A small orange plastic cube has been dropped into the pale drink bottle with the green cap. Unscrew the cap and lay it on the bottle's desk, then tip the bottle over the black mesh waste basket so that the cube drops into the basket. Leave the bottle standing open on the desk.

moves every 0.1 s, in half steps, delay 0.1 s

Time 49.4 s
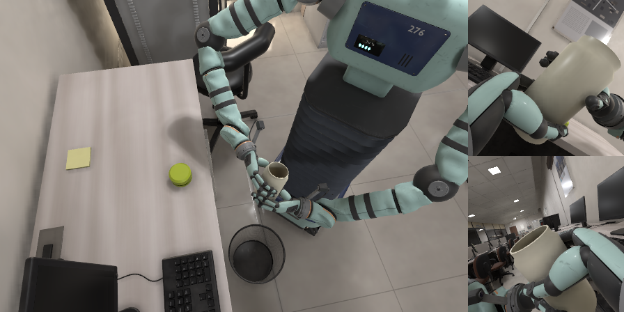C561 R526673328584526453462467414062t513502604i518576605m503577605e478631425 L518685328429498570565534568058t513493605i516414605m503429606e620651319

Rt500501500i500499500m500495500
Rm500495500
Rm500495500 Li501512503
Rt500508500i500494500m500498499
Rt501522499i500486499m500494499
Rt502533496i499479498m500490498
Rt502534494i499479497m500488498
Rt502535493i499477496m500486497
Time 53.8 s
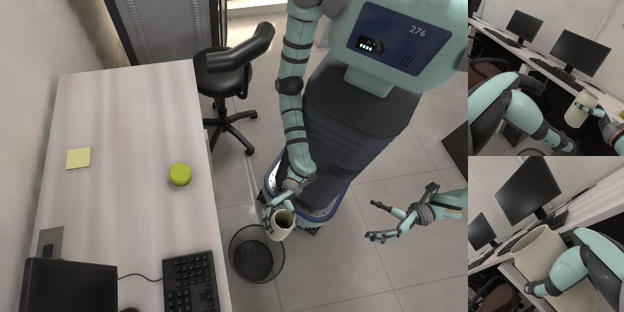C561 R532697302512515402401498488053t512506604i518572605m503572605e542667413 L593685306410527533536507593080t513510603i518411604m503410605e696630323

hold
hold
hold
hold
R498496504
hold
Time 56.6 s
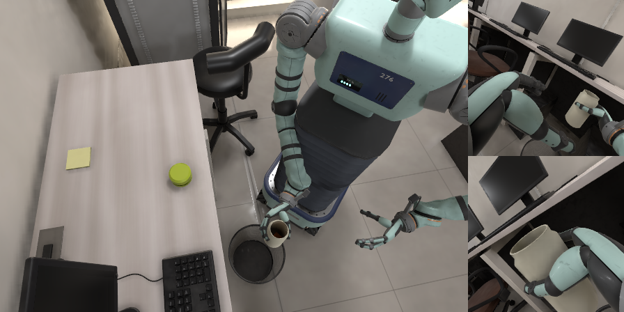C561 R532722301508517402400500492053t512506604i518572605m503572605e542694414 L595708306409528531535507594080t513510603i518411604m503410605e697651320

E504504
L501498503 E514516
E524526
E522524
hold
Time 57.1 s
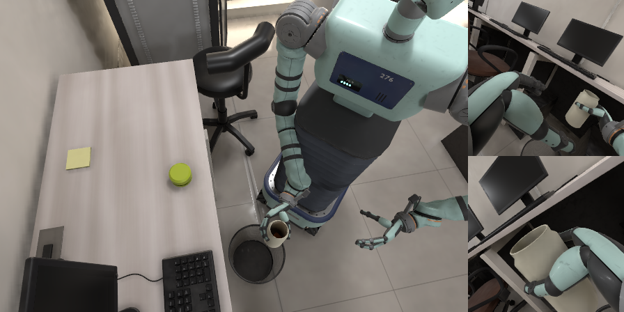C561 R532722301508517402400500492053t512506604i518572605m503572605e542694414 L595708306409528532535506594080t513510603i518411604m503410605e697651320

hold
hold
hold
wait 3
Ri498476497m501486498
hold
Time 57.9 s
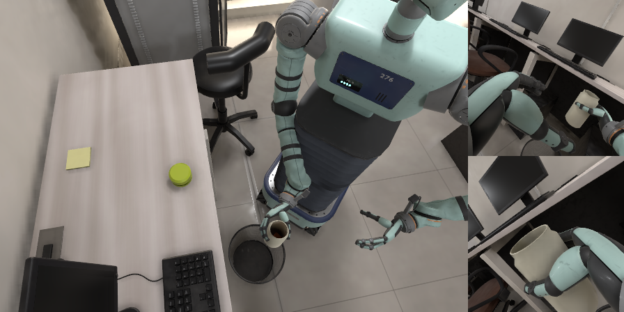C561 R532722301508517402400500492053t512506604i518572605m503572605e542694414 L595708306409528532535506594080t513510603i518411604m503410605e697651320

hold
hold
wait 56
Rt502533493i501476496m500486497
hold
hold
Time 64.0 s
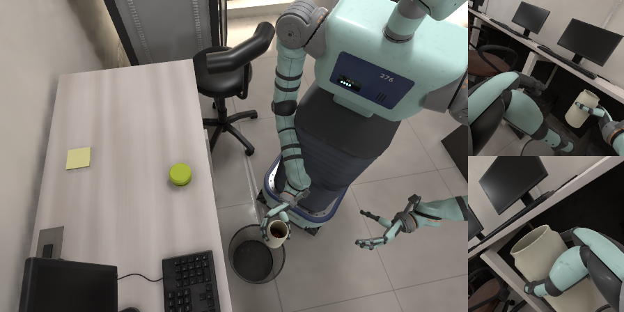C561 R532722301508517402400500492053t512506604i518571605m503572605e542694414 L595708306409528532535506594080t513510603i518411604m503410605e697651320

hold
Ri499478497
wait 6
Rt504533494
hold
hold
hold
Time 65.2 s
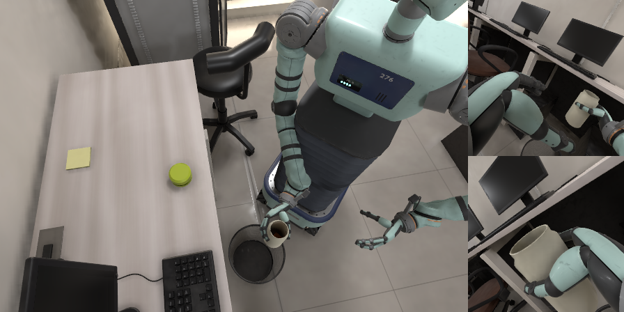C561 R532722301508517402400500492053t512506604i519571605m504572605e542694414 L595708306409528532535506594080t513510603i518411604m503410605e697651320

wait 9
R505498503499500495500
R511500504497498485500t504534494i498477497e492502502
R518502506499494469500e484502507
R526506506499492458500e480502511
R534508508498490448500e472502512
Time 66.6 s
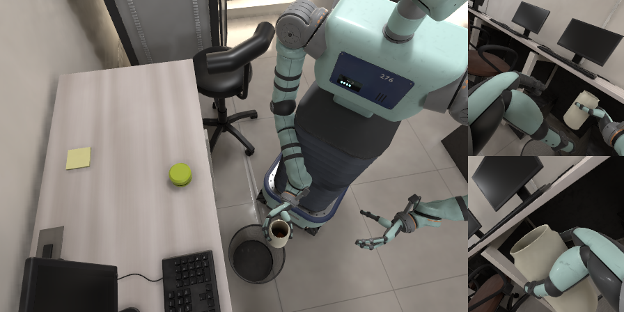C561 R534723301512515402401512490053t513506604i518571605m503572605e540695415 L595708306409528532535506594080t513510603i518411604m503410605e697651320

R539512509499488439500e461500507
R539516509501488436500e465498508
R536520509501488436500e477498507
R530526508501490436500
R525534505501494436500
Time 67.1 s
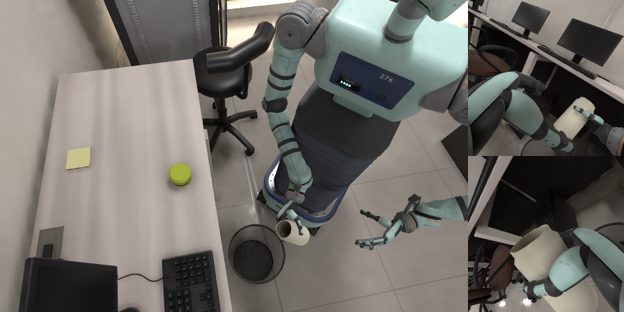C561 R544727303525504403421558482053t513506604i517571605m503572605e533695417 L595708306409528532535506594080t513510603i518411604m503410605e697651320

R517542503501496436500
R512548503503498435500e479496485
R507550504505498436500e467494476
R503548502504498438500e469492473
R502542501503498439500e481494473
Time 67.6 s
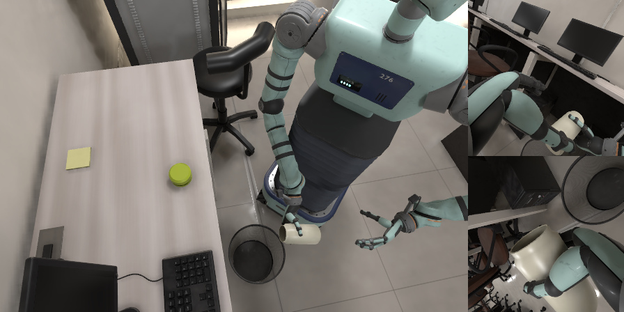C561 R550738304526488404470593480053t513506604i517571605m503572605e529694415 L595708306409528532535506594080t513510603i518411604m503410605e697651320

R499536502505498443500e494494475
R497524501506498446500
R496514502504500449500
R495504501504500454500e496498486
R493496500504498458500t502534494
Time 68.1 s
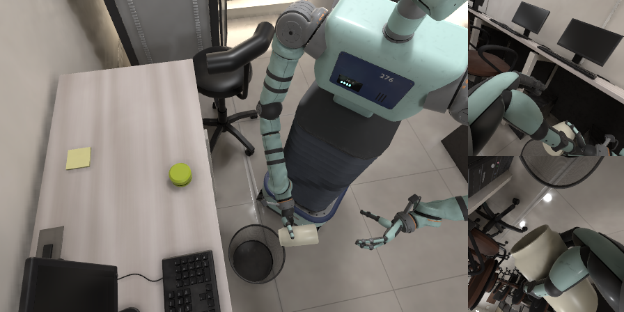C561 R550748304516478404529594484053t513506604i517571605m503572605e528693409 L595708306409528532535506594080t513510603i518411604m503410605e697651320

R492494502502498462500e499498490
R493492500501500463500
R493492500502500464500e503498490
R492490502503498467500e502498492
R495490501502498473500e504498493
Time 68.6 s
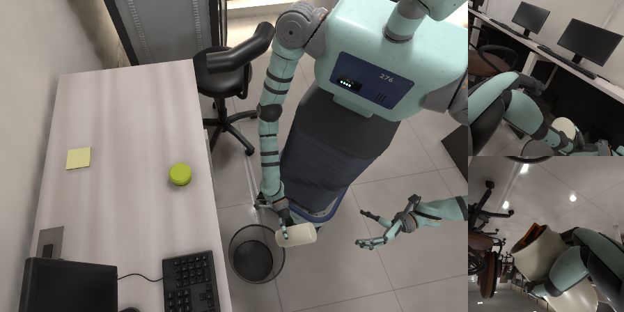C561 R548747303507476403562577486053t513506604i517571605m503572605e528692407 L595708306409528532535506594080t513510603i518411604m503410605e697651320

R496492502499500481500e507500492
R497496501500500488500e505500496
hold
R499496502t501534494i500477497
hold
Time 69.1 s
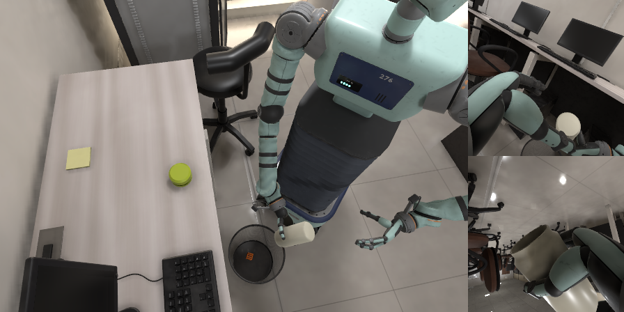C561 R546746303504476403574566487053t513506604i517571605m503572605e529693406 L595709306409528532535506594080t513510603i518411604m503410605e697651320

hold
hold
hold
hold
hold
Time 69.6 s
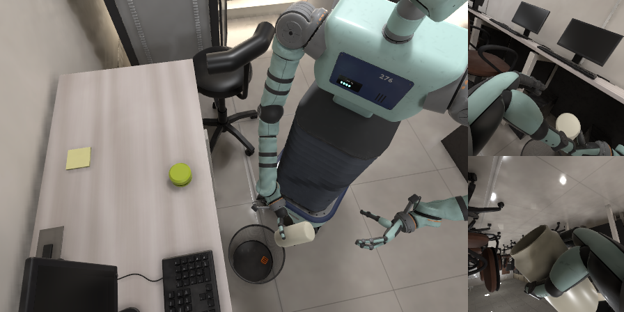C561 R546746303504476403574566487053t512506604i518571605m503572605e529693406 L595708306409528532535506594080t513510603i518411604m503410605e697651320

hold
hold
hold
hold
hold
hold
hold
hold
Rt504534494
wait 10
R502492501499500509500
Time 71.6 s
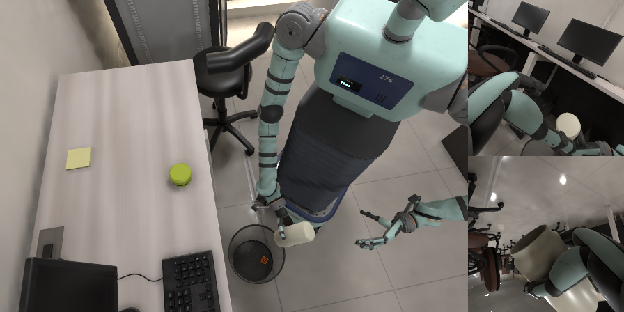C561 R546746303504476403574566487053t513506604i518571605m503572605e529693406 L595708306409528532535506594080t513510603i518411604m503410605e697651320

R503486502500500521500
R507476504498500536500
R510468503496500551500
R512460500496500562500
R514450499494500570500e396460467
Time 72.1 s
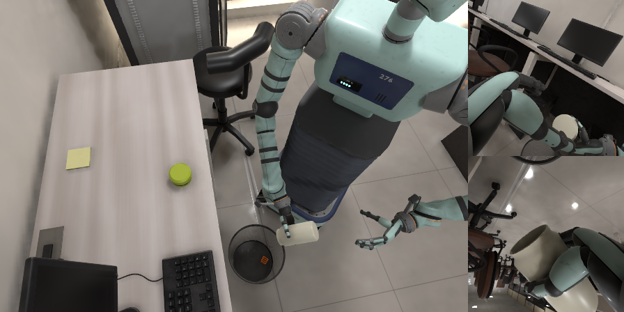C561 R549741304512478403548587486053t513506604i518571605m503572605e524693412 L595708306409528532535506594080t513510603i518411604m503410605e697651320

R512448503493502575500e390440434
R504454505496502574500e422442427
R489452503499502573500
R473442498499502573500
R455436497499504573500
